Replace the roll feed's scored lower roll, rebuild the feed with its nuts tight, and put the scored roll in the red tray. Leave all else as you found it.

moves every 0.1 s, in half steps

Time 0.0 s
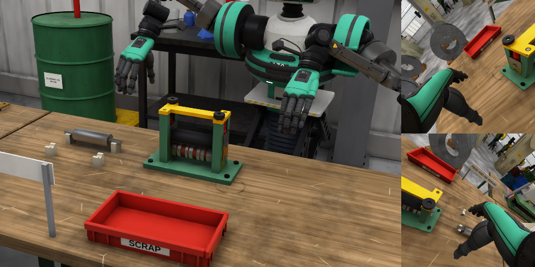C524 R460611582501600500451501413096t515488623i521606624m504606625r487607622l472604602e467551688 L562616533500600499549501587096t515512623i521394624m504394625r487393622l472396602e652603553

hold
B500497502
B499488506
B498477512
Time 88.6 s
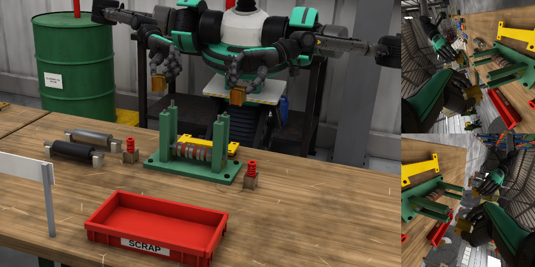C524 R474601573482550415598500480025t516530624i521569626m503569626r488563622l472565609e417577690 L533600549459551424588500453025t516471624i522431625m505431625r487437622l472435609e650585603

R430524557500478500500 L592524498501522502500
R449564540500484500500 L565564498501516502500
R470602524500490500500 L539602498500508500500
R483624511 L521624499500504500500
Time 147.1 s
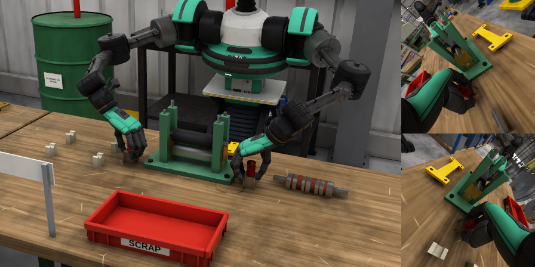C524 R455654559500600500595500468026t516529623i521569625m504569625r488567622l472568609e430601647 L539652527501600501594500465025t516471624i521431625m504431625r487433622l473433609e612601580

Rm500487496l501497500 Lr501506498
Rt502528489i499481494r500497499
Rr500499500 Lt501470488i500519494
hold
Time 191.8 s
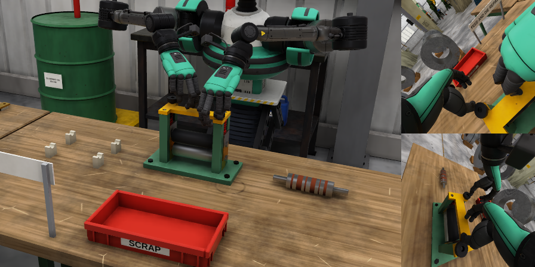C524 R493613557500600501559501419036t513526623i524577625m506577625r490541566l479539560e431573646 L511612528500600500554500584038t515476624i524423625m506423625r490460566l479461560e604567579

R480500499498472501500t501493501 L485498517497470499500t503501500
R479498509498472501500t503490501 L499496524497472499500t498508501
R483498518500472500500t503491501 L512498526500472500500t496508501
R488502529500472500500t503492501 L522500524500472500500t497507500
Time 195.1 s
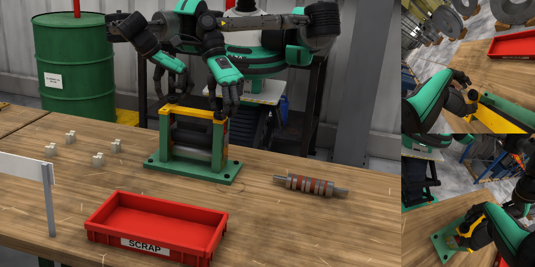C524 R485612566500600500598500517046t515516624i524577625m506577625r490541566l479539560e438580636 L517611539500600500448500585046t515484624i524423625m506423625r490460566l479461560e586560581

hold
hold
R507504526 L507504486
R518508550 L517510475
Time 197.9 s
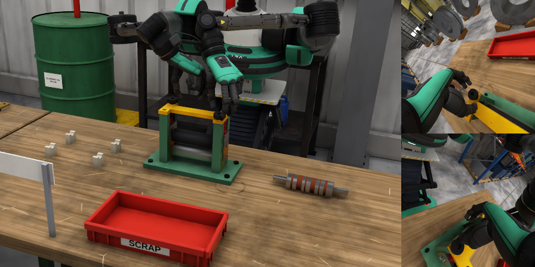C524 R496613566500600500599500517037t518525623i524577625m506577625r490541566l479539560e440581634 L516610539500600500448500585047t515484624i524422625m506423625r490460566l479461560e585560582

R473502480t489497500
R465502494t492493500
R467502507t496490501
R471502518t501487502
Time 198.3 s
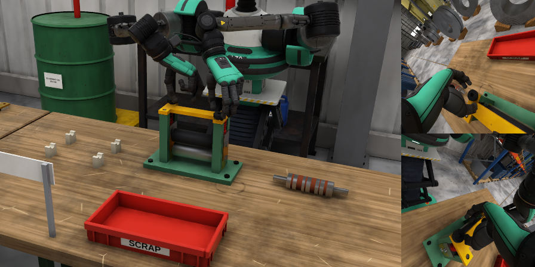C524 R491613565500600500598500518038t504524622i524577625m506577625r490541566l479539560e440582634 L516611539500600500448500585047t515484624i524422625m506423625r490460566l479461560e585560581

R484502527t506487502e478498521
R497502533t511489503e477496524
R514504529t515496502
R526502521t516504502
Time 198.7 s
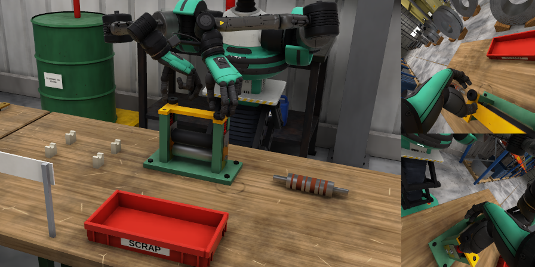C524 R491614570499600500598501517059t511503624i524577625m506577625r490541566l479539560e436581638 L515611539500600500448500585047t515484624i524422625m506423625r490460566l479461560e585560581

R533500507t513510501
R533500493t508514500
R525500479t501513500
R510500472t497510499
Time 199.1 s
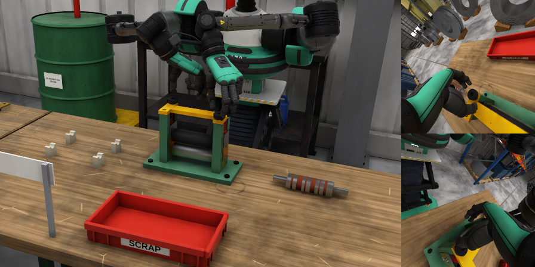C524 R496614569499600501599500517050t529512624i524577625m506577625r490541566l479539560e438581636 L516610539500600500448500585047t515484624i524422625m506423625r490460566l479461560e585560581

R497500469t494509500
R486500471t489508500
R479500478t484505500
R473500484t480501501
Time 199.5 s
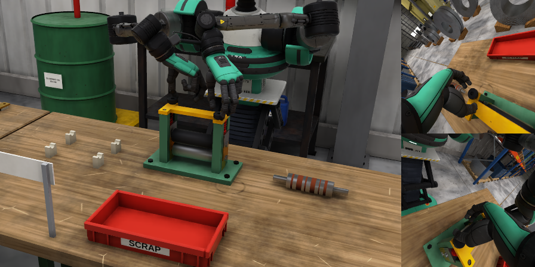C524 R493614567500600501599500516036t536526622i524577625m506577625r490541566l479539560e440582634 L516610540500600499448501585047t515484624i524422625m506423625r490460566l479461560e585560581

R464500488t477496501
R458498494t474490502
R459492495t472482503e493490507
R462484493t471476503e496484505
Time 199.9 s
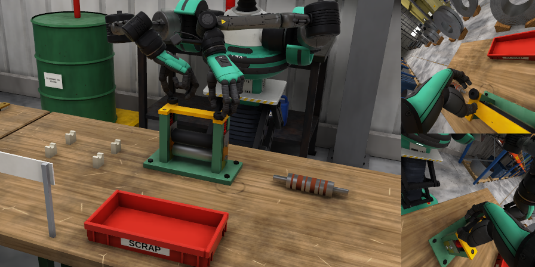C524 R486612567500600500599500516038t520524624i524577625m506577625r490541566l479539560e438581636 L516610540500600499448500585047t515484624i524423625m506423625r490460566l479461560e585560581

R477494491t471478501
Rt493494500
Rt507502501
Rt512505501
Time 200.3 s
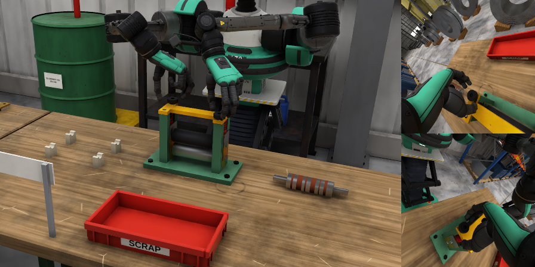C524 R485612566500600500598500517049t508513624i524577625m506577625r490541566l479539560e438580636 L516611539500600500448500585047t515484624i524422625m506423625r490460566l479461560e585560581

hold
Rt504502500
Rt502501500
hold
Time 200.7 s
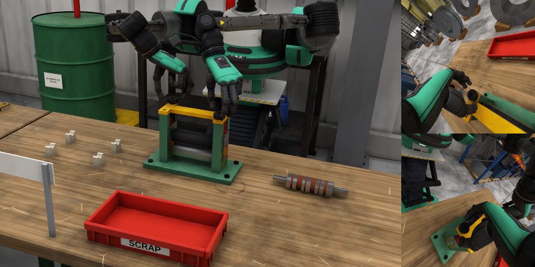C524 R484612566500600500598500517046t515516624i524577625m506577625r490541566l479539560e438580636 L516611539500600500448500585047t515484624i524422625m506423625r490460566l479461560e585560581

hold
hold
hold
R501508502t500505500i500496500m500496500 L500510500t500496500i500505500m500504500
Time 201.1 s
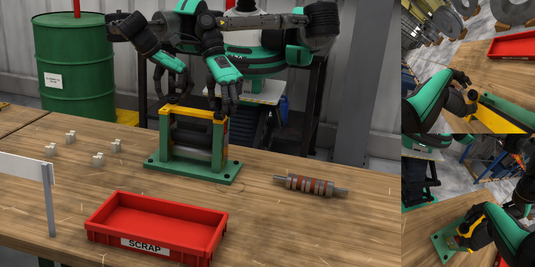C524 R485612566500600500598500517046t515516624i524577625m506577625r490541566l479539560e438580636 L516611539500600500448500585046t515484624i524423625m506423625r490460566l479461560e585560581

R501516502t500510500i500490500m500490500 L498518501t500490500i500511500m500510500
Rt500512500i500489500m500489500 L498514501t500489500i500512500m500511500
R500504500t500511500i500489500m500489500 Lt500489500i499512500m500511500
Rt500501500i499500500m500499500 Lt500491500i499505500m500505500
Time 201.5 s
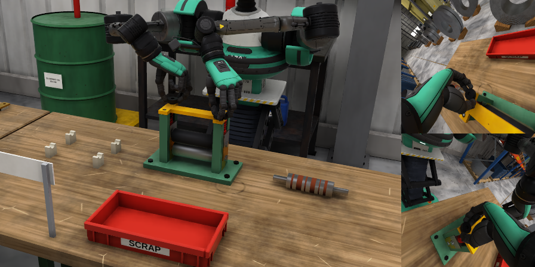C524 R485614566500600500598500518025t515526625i524565625m507566626r490541566l479539560e438581636 L516613539500600500448500585025t515474625i524435626m507434626r490460566l479461560e585562581

Rt501509497i499498499m500496498r500500498l500500498 Lt500501500i499501500m500501500
Rt502518494i498494498m499493496r500500497 Lt501492497i499505498m500504498r500500499l500500499
Rt502522493i499490498m499490496l501500497 Lt501483494i499510497m499509496r500500497l501500497
Ri499491497r500500497 Lt502477492i499512496m499512495
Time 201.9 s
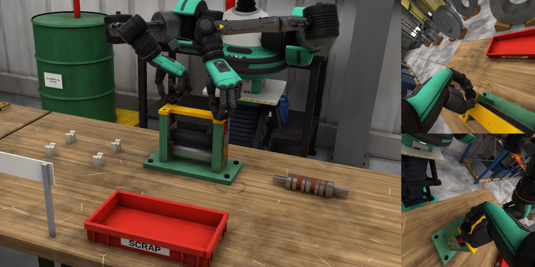C524 R485614566500600500598500517022t515528624i524565625m506566624r490541564l479539557e438581636 L515613539500600500448500585023t515472624i524435625m506434625r490460564l479461558e585562581

Rt502521493i499489497m500489496r500500497l501501497 Lr500500497
Rt502522493r500500497 Lt502478493i498513496m500512495r500500497l501500498
Rm500489496r500500497l500500498 Lt501482495i498511497m500511496l501500498
Rr500500497l500500498 Lt500485496i498509498m500509497r500500497l500500498
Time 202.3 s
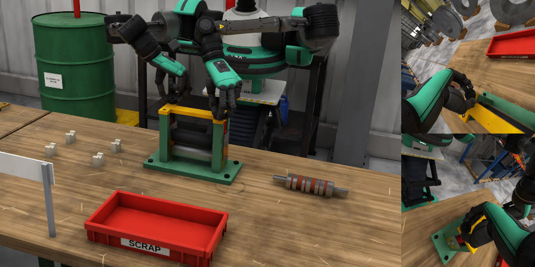C524 R485614566500600500598500517022t515528624i524565625m506565624r490541560l479540554e438581636 L515613539500600500448500585022t515472624i525436625m506434625r490460561l479461555e585562581

Lt501484496r500500497l500500498
Rr500501497l500501498 Lt501481494i498510497m500510496l500500498
Lt501478493i498512496m499512496r500499497l500499498
R501498502500502500500 L501498502500504500500t501482494i498510496m499510496l500499498
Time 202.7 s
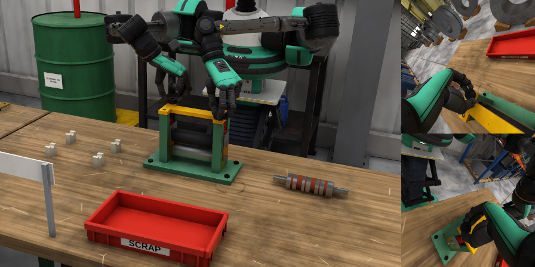C524 R485614566500600500598500517022t515528624i524564625m506565624r490541557l479541552e438581636 L515613539500600500448500585022t515472624i524436625m506435625r490460558l479460553e585562581

R500498500500520500500r499501499l500501499 L501500502500520500500t500483495i498509497m499509497l500499498e517492501
R498500501499538498500 L501500502500538500500t501481494i498510497m500510496r500499499
R498498501499546498500 L501498502500548500500t500483495i498509498m500509497l500499499
R500498500500548500500e472490537 L501500502501550502500t500481494i498510497m500510496r499498499
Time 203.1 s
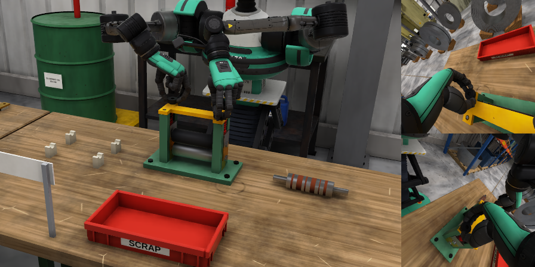C524 R485614566500600500600500490022t515528624i524565625m506566625r490542556l478542551e433582641 L515613539500600500473500596022t516472624i524436626m506435625r490459557l478459551e591561581

R500500500500550500500 L500500500501550502500t500479493i498512496m500511496
R500498500500550500500 L501500502500548500500t500477493
R500498500500548500500 L501500502500548500500
R500498500500548500500 L500500500502550499500t499478492m500511495r500499500
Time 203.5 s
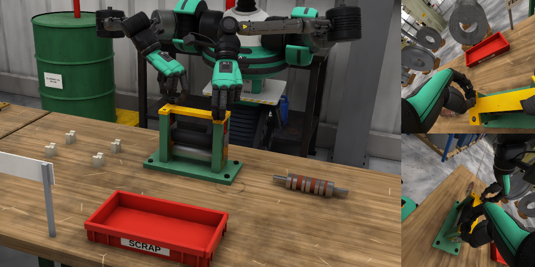C524 R485614566500600500590500455022t515528624i524565625m506566625r490542556l478542551e428580649 L515613539500600500509500600021t517472624i524436625m506435625r490458556l478458551e601562581

R500498500500548500500 L500500500501550502500e543508503
R500498500500548500500e487484528 L500500500501548502500
R500498500499548498500 L500500500500548500500
R500498500499548498500 L498500501500550500500t497478492m501510496
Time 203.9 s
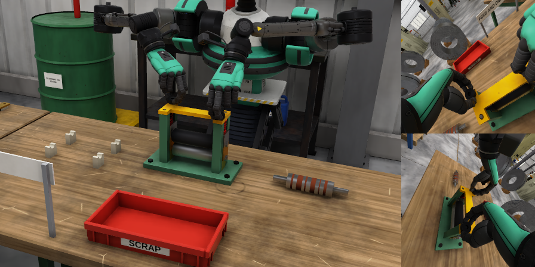C524 R485614566500600500568500427022t515528624i524565625m506565625r490542556l478542551e425577655 L516613539500600500544500590021t518472624i524436625m505436624r490457556l478458551e609564581

R500498500500550500500 L499500503501550502500
R500498500500550500500 L498500501501550502500t495478493m501509497
R500498500500548500500e502474506 L497500502500550500500
R500498500502544499500 L498498504500546500500
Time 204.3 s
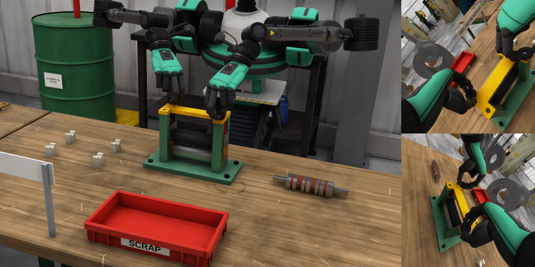C524 R485615566500600500538500408022t515528624i524565625m506565625r490542556l478542551e424574657 L516613538500600499572500569021t519472624i524435625m506437624r490457556l478458551e614569581

R500498500500528500500 L498500504501530502500t493478492i498513496
R500498500500512500500 L496500505
hold
Lt491478492
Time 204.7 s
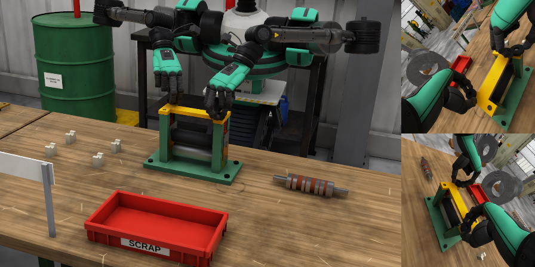C524 R485615566500600500529500404022t515528624i524564625m506565625r490542556l478542551e425572657 L516613538499600499578501563021t519472624i523435625m506437624r490457556l478458551e615571581

R498498501500502500500 L496500505502506499500t494483495i499510497m500506498
R498498501500516500500 L496500505502520499500t497494498i500503499m500502499
R500498500500532500500 L496500505502534499500t500501500i500499500m500499500
R500498500502540499500 L499500506500542500500t500501500i500498500m500499500e501514497
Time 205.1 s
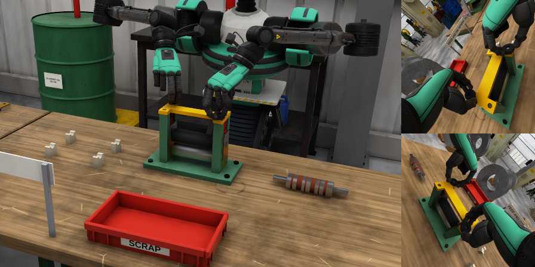C524 R485615566500600500514500401022t515528624i524564625m506565625r490542556l478542551e425571656 L515613539500600500587500549024t520474624i523435625m505435625r490457556l478458551e615572581

R500498500502542499500 L501500502500542500500t500502500i500497500m500499500
R500498500500542500500 L500500500500542500500t499502500i500497500m500499500
R498498501500542500500 L501500502500542500500t498506500i500494500m501495500r500501501l500501501
R498498501500542500500 L501500502500542500500t497506500i500493500m501491500r500500503
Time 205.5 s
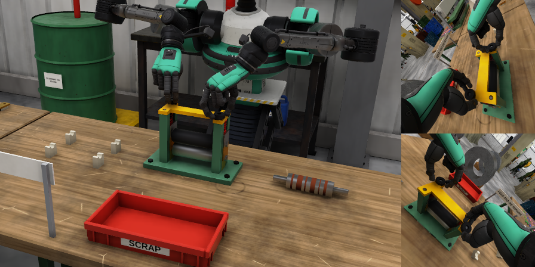C524 R485614566500600500484500401022t514528624i524564625m506566625r490542556l478542551e428568653 L516613539500600500598500520032t519477624i523430625m506431625r490457557l478459551e614576580

R498498501500542500500 L498500501500542500500t497505500r500502506l501502505
R498500501500542500500e521482477 L498498501500542500500t497502500m500496500r500501504l501501504e477508494
R496500500502542499500 L498500501500542500500r500503504l501502504
R497498502503542501500t507521493m499487495r500501499 L500498500500540500500m500501500r500502503l500500504
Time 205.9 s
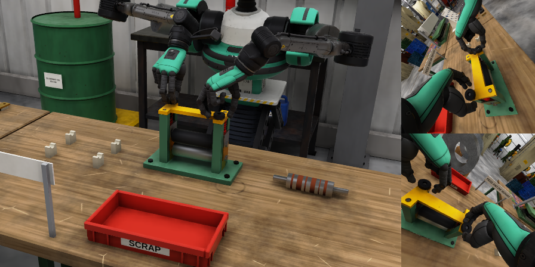C524 R485614566501600499455500411022t511529624i524563625m507567625r490542556l478542551e432565648 L516613539500600500599500489040t516481624i523426625m506425625r490460562l479461556e609578578

R497500502503540501500 L500500500500538500500r500501503
R498500501500526500500t509521493 L500500500500524500500l500500502
Lr500500502l501500501
Lr500500502
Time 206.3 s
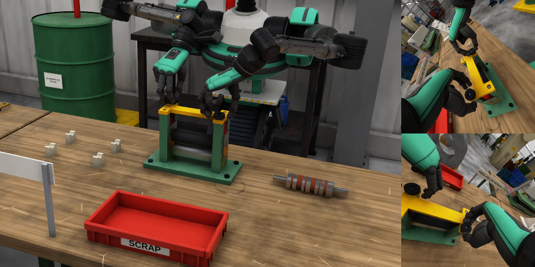C524 R485614566500600499442499419021t511529623i525563625m506566625r490543556l478542551e435564645 L516613539499600500597501475040t516481624i523426625m506426625r490460565l479461559e605580577

Rt511521493i497491497 L498498501
Rt508516496i498493498m500490497 L498498501t499503500i500497500m500496500
R498498501t503506499i499498499m500497499 Lt499508500i500491500m500491500
Rt499500500i500501500m500501500 Li500492500
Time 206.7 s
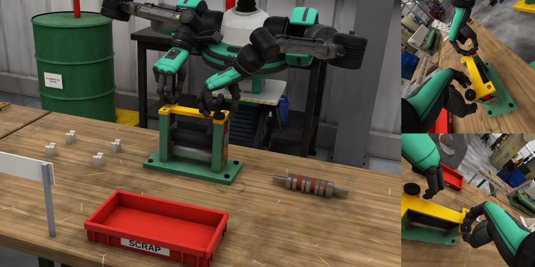C524 R485614566500600499442499419023t511528624i524564625m507567625r490543556l478542551e435564645 L516613539500600500597500475050t515485624i523420625m506420625r490460566l479461559e605580577

R499496503t499499500i500501500 L500496500t500506500
R499494503t500499500i500502500m500502500 L500494500
R501486502t500498500i500502500m500502500 L498486501
R501476502t501494500i500505500m500506500r500499501l500499501 L499476503
